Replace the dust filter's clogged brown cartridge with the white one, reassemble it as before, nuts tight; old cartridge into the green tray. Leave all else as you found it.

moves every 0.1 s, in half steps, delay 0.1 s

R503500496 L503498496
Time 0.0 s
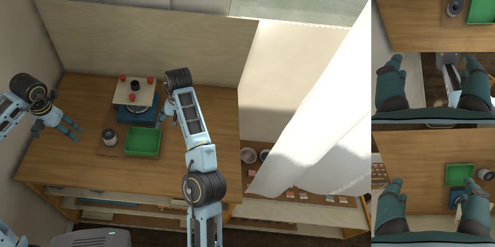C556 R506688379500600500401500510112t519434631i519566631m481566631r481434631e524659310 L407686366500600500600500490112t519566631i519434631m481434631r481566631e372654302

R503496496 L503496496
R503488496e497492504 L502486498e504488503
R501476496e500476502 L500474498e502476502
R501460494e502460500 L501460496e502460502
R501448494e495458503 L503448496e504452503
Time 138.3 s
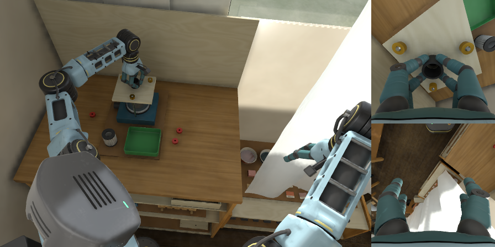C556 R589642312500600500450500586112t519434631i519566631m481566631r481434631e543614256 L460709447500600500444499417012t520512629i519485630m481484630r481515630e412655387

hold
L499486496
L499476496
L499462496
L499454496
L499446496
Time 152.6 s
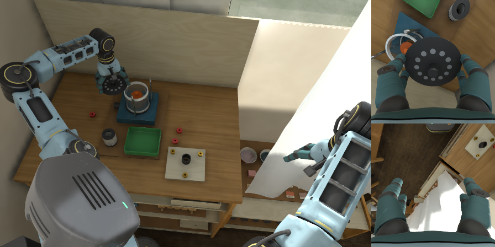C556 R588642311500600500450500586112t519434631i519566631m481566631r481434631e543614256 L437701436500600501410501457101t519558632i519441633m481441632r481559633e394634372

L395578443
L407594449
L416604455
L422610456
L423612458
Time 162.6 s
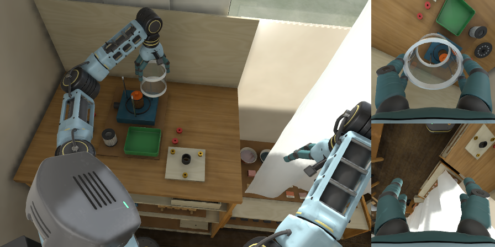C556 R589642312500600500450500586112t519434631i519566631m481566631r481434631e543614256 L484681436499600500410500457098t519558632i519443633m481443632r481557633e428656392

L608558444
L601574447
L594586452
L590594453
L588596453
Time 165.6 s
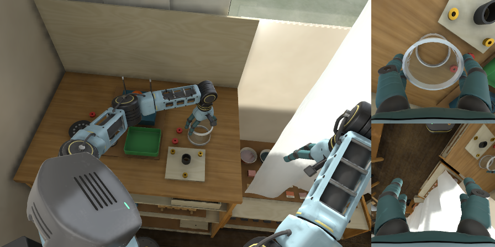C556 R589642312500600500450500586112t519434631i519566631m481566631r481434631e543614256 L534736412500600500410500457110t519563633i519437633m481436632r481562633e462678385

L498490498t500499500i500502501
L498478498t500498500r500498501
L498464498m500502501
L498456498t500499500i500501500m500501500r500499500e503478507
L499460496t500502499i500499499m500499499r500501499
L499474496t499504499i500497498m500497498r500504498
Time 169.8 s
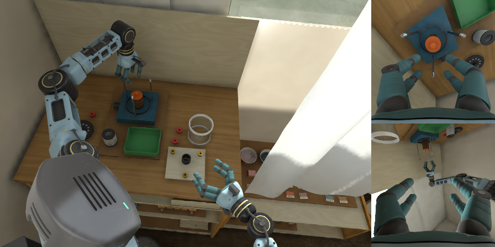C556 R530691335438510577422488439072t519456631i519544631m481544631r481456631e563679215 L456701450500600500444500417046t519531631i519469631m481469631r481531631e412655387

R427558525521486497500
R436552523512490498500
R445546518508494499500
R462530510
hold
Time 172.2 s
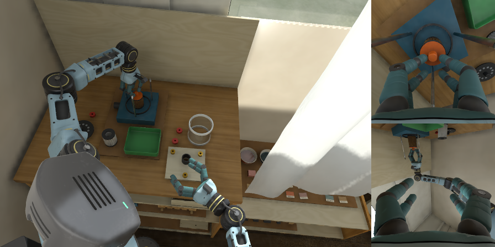C556 R513705341429500571429500429072t519456631i519544631m481544631r481456631e555695226 L456725450500600500444500417019t519518631i519483631m481483631r481519631e412657387

L501502496t500495500i500506500m500506500r500495500
Lt500501500i500501500m500506500r500495500
Lt500501500m500506500r500495500
Lm500506500r500495500
Lm500506500r500495500
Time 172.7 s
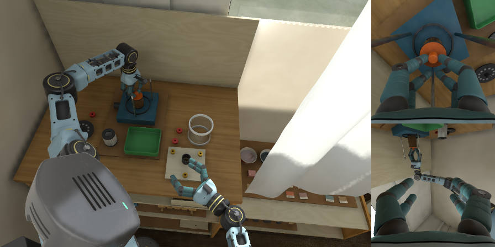C556 R512705341429500571429500429072t519456631i519544631m481544631r481456631e555695226 L456726450500600500444500417016t519516631i519484632m481491631r481512631e413658387

Lr500495500
R499498496 L499496496r500495500
L499492496t500494498i500510497m500509496r500492497
L498486498t500484493i500525488m500523486r500479487
L498482498t500476487i500536477m500534474r500468476
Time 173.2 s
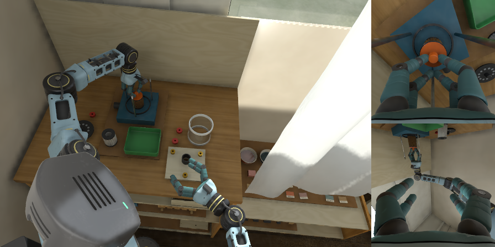C556 R512705341429500571429500429072t519456631i519544631m481544631r481456631e555695226 L456726450500600500444500417014t519516631i519485632m481495632r481507632e413658387

L498476498t500475486i500537475m500535472r500466474
L499476496
L499480496
Lt500476488
hold
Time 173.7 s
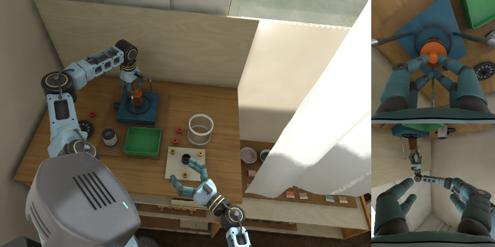C556 R512705341429500571429500429072t519456631i519544631m481544631r481456631e555695226 L456722450500600500444500417011t519513630i519487631m481496631r481506630e412657387

hold
hold
L501476496
L499452496
L498418498
L498392498
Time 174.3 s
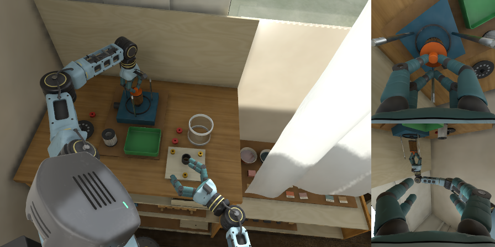C556 R512705341429500571429500429072t519456631i519544631m481544631r481456631e555695226 L456717450500600500444500417011t519513630i519487631m481496631r481506630e412656387

L501372496
L501364494
L502372488
L506390477
L516422450
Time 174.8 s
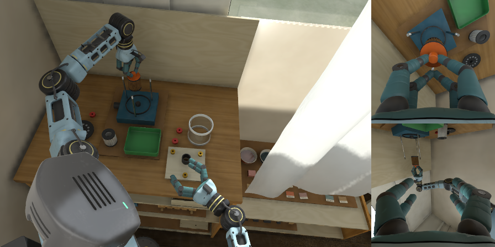C556 R512705341429500571429500429072t519456631i519544631m481544631r481456631e555695226 L456691449500600500444500417011t519513630i519487631m481496631r481506630e413654387

L526452421
L535476392
L542492373
L546500361e455478475
L548506360
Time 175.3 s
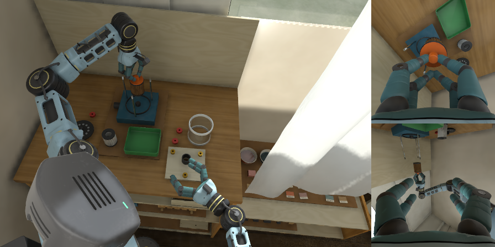C556 R512705341429500571429500429072t519456631i519544631m481544631r481456631e555695226 L463683431500600501444501417011t519513630i519487631m481496631r481506630e407650384

R500500498 L548508360
L548512362
L548514360
L548518360
L548520360
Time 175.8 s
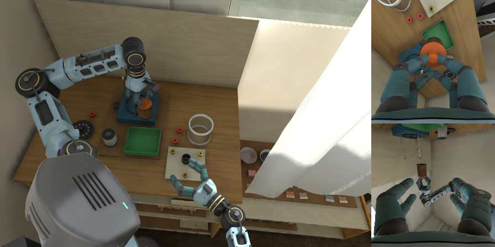C556 R513705341429500571429500429072t519456631i519544631m481544631r481456631e555695226 L473685402500600502444501417011t519513630i519487631m481496631r481506630e401647381

R496498499 L548520362
R486498510 L544520369
R470500526 L541520379
R451500545 L534516400t500477488i500537474
R436500559 L524512423
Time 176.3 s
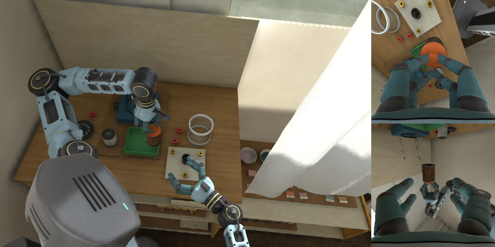C556 R510705344429500570430500429072t519456631i519544631m481544631r481456631e555695228 L483689376500600501444501417011t519513630i519487631m481496631r481506630e408651385

R427498570 L515506452
R422498571
R429498564
R439498553
R453498541 L499498496
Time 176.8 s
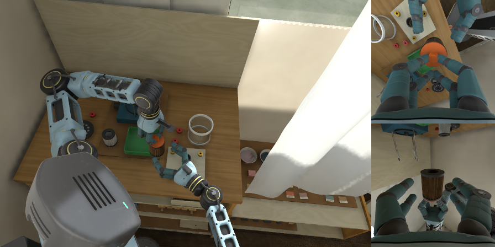C556 R495705358429500570430500429072t519456631i519544631m481544631r481456631e549697243 L485691368500600500444500417011t519514630i519487631m481496631r481506630e414654388

R465498529
R481498515
R491498505
hold
R498498498
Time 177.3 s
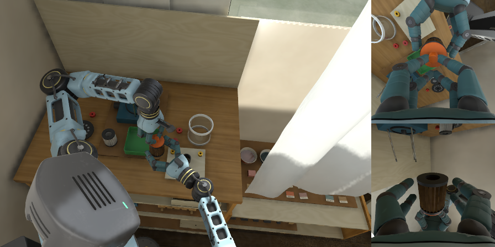C556 R489705364429500571429499429072t519456631i519544631m481544631r481456631e546697250 L485691368500600500444500417011t519514630i519487631m481496631r481506630e414654388

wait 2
R500498500t500506500i500495500m500495500r500505500
hold
Rt500506500i500495500m500495500r500505500
R500498498t500505500i500495500m500495500r500505500
Rt500505500i500495500m500495500r500505500
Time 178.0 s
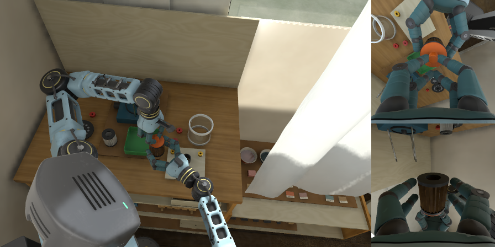C556 R489705364429500571429499429061t519462631i519539631m481539631r481461631e545697251 L485691368500600500444500417011t519514630i519487631m481496631r481506630e414654388

Rt500505500i500495500m500495500r500505500
Rt500505500i500495500m500495500r500505500
Rt500502500i500499500m500495500r500505500
Rt500501500m500499500r500501500
Rt500512497i500481496m500481496r500518496
Rt500524493i500462488m500464488r500536488
Rt500533488i500452478m500452478r500547478
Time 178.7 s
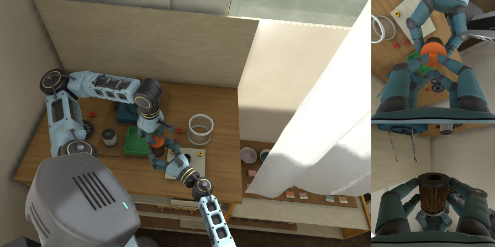C556 R490705364429500571429499429050t519468630i519534631m481533631r481467631e545697251 L485691368500600500444500417011t519514630i519487631m481496631r481506630e414654388

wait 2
Rt500531489m500454478 Lt500469481i500546458m500543457r500458460
Lt500467478i500548454m500544452r500457455
L501494496i500548453r500456454
L501490496m500544451
L501486496
L498482498
L498478498
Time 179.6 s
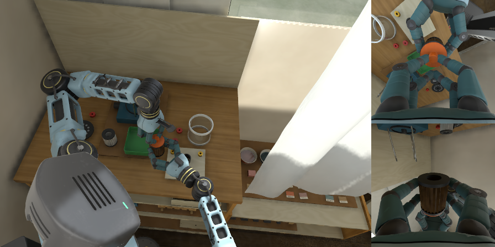C556 R490705364429500571429499429048t519469630i519533631m481533631r481468631e545697251 L485690368500600500444500417010t519513630i519487631m481497631r481505630e414654388

L498474498
L499476496
L499478496
L501478496
L500478498
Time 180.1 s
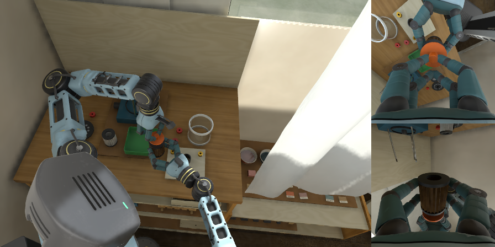C556 R490705364429500571429499429048t519469630i519533631m481533631r481468631e545697251 L485685368500600500444500417010t519513630i519487631m481497631r481505630e416654388

L499484496
L499490496
hold
hold
hold
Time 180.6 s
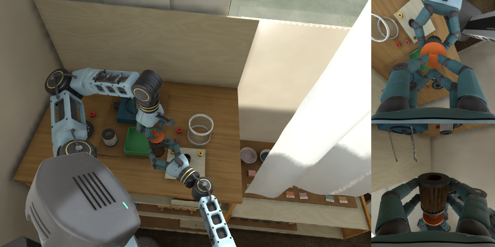C556 R490705364429500571429499429048t519469630i519533631m481533631r481468631e545697251 L485683368500600500444500417010t519513630i519487631m481497631r481505630e417655389

L480502509
L460506522
L429514540
L407524551e369442415
L394542561
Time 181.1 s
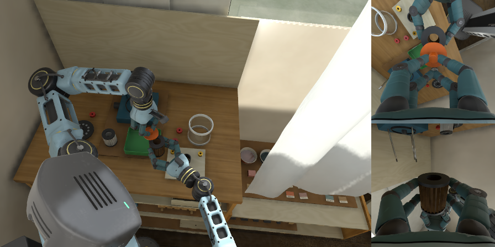C556 R490705364429500571429499429048t519469630i519533631m481533631r481468631e545697251 L480684372500600500444500417010t519513630i519487631m481497631r481505630e408650385

L391556562
L391568564
L393572563
L395576563
L396578561
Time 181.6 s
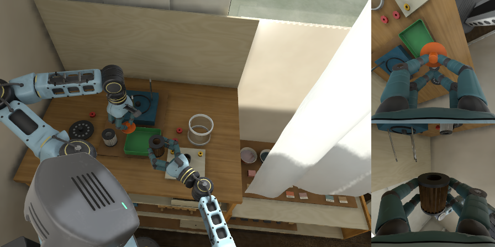C556 R490705364429500571429499429048t519469630i519533631m481533631r481468631e545697251 L455698387501600499444500417010t519513630i519487631m481497631r481505630e384640362

L394578561e475494450
L394578561
L398576559
L407570554
L422558545
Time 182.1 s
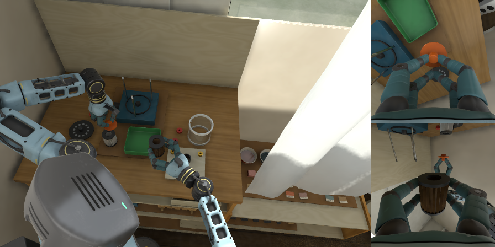C556 R490705364429500571429500429048t519469630i519533631m481533631r481468631e545697251 L434714400501600499444500417010t519513630i519487631m481497631r481505630e379638351

L442542534
L467524517t500467479i500548452
L485510506
hold
hold
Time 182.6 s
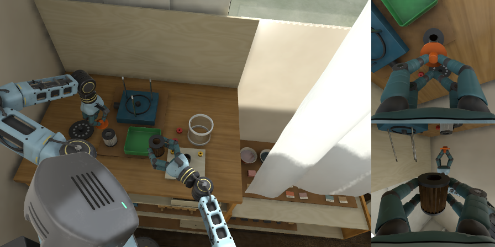C556 R490705364429500571429499429048t519469630i519533631m481533631r481468631e545697251 L424722406500600500444500417010t519513630i519487631m481497631r481505630e379638351

hold
L507514491
L516530486
L523546481
L523552481e507516523
L517550484
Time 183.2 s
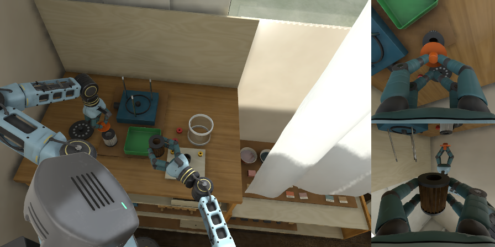C556 R490705364429500571429499429048t519469630i519533631m481533631r481468631e545697251 L426726405500600500444500417010t519513630i519487631m481497631r481505630e379639353

L510544489
L503534492
L501526496
L501520496
L500522498
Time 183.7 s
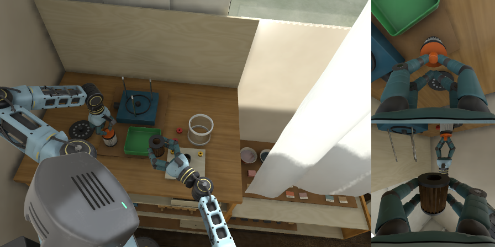C556 R490705364429500571429500429048t519469630i519533631m481533631r481468631e545697251 L429735403500600500444500417010t519513630i519488631m481497631r481505630e381641357

L498522498
Lt500466476i500547455
L498514498
hold
hold
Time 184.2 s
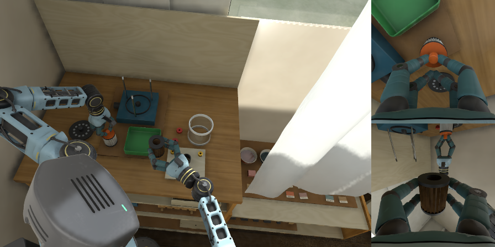C556 R490705364429500571429500429048t519469630i519533631m481533631r481468631e545697251 L429736403501600500444501417010t519513629i519488630m481497631r481505630e381641358

L498506498
L498498498
L498492498
L498486498
L499480496
L501476496
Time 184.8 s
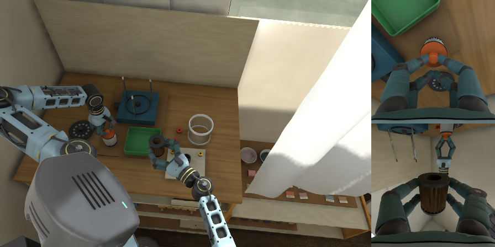C556 R490705365429500571429499429048t519469630i519533631m481533631r481468631e545697251 L429735403500600500444500417010t519513629i519488630m481497631r481505630e381641357

L501482496
hold
hold
hold
hold
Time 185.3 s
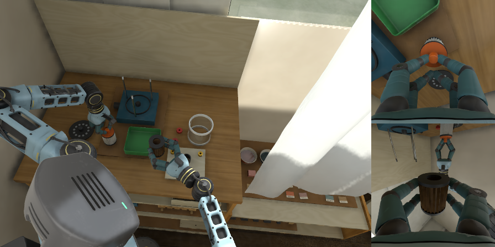C556 R490705364429500571429499429048t519469630i519533631m481533631r481468631e545697251 L429733403500600500444500417010t519513629i519488630m481497631r481505630e381640356

hold
L499478496
L500456498
L505426505
L510404514e494496485
L516388527e499500496
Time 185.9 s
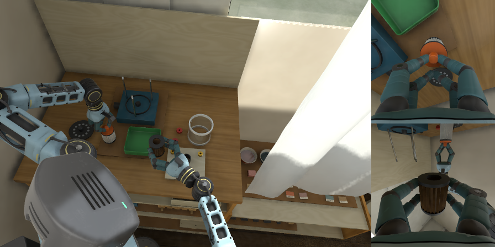C556 R490705364429500571429499429048t519469630i519533631m481533631r481468631e545697251 L429729403500600500444500417010t519513629i519488630m481497631r481505630e380639354

L523380538e504504511
L526378544
L529378549
L534382554
L539388563
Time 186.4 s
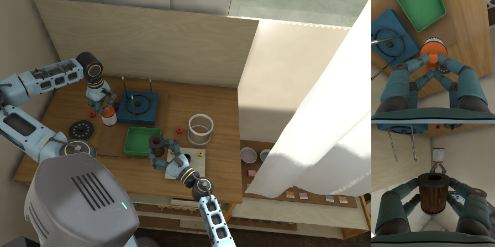C556 R490705364429500571429499429048t519469630i519533631m481533631r481468631e545697251 L433702411500600500444500417010t519513629i519488630m481497631r481505630e381639356

L547406576
L555428591
L563456603
L566478609502500500500
L565492607
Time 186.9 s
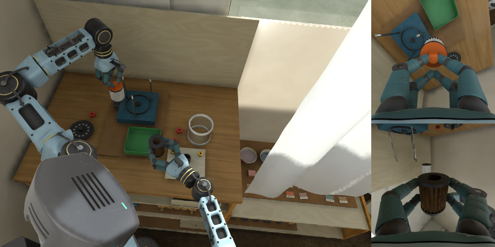C556 R490705364429500571429499429048t519469630i519533631m481533631r481468631e545697251 L443684429500600499444499417010t519513629i519488630m481497631r481505630e393642373

L560498598
L549500576
L536502554
L522502530
L510500512
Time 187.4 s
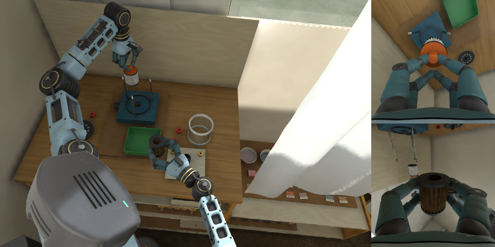C556 R490705364429500571429499429048t519469630i519533631m481533631r481468631e546697251 L455683448500600499443500417010t519513629i519488630m481497631r481505630e415654388

hold
hold
hold
hold
L499518496
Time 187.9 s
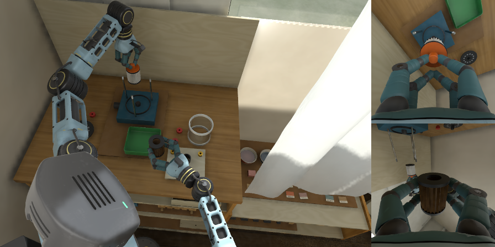C556 R490705364429500571429500429048t519469630i519533631m481533631r481468631e546697251 L456683450500600500444500417010t519513629i519488630m481497631r481505630e418656389

L499540494
L497566493
L497584495
L499596496
L499602496
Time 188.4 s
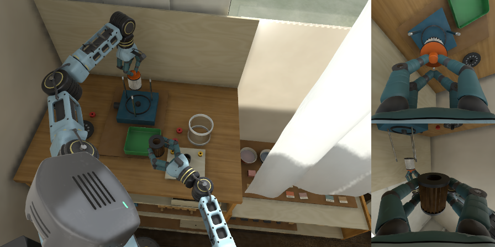C556 R490705364429500571429500429048t519469630i519533631m481533631r481468631e545697251 L456695450499600500444500417010t519513629i519488630m481497631r481505630e414655388

L499602496
L499600496
L499592496
L499580496
L499562496
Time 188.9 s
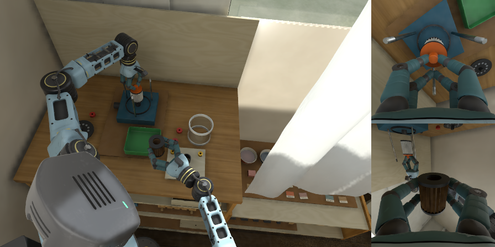C556 R490705364429500571429499429048t519469630i519533631m481533631r481468631e546697251 L456717450500600500444500417010t519513629i519488630m481497631r481505630e412656387

L499544496
L499532496
L498524498
L499516496
hold
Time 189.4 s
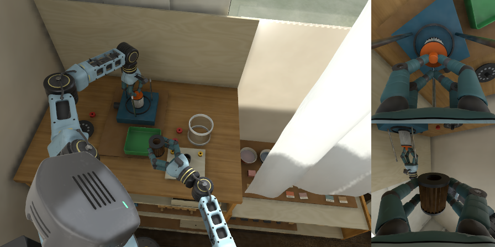C556 R490705364429500571429499429048t519469630i519533631m481533631r481468631e546697251 L456726450500600500444500417010t519513629i519488630m481497631r481505630e413658387

hold
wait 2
Lt500481491i500530483m500528480r500473482
L500502498t500499500i500499500m500501500r500501500
Lt500502500i500498500m500498500r500502500
Lt500504500i500496500m500496500r500503500
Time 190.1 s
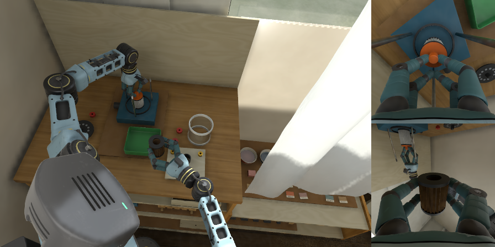C556 R490705364429500571429500429048t519469630i519533631m481533631r481468631e545697251 L456726450500600500444500417013t519515630i519486631m481496631r481508631e413658387

Lt500510500i500490500m500485500r500514500
Lt500526501i500474500m500471500r500526500
Lt500536499i500464499m500467500r500530500
Lt500535498i500468498r500522500
Lt500517498i500489500
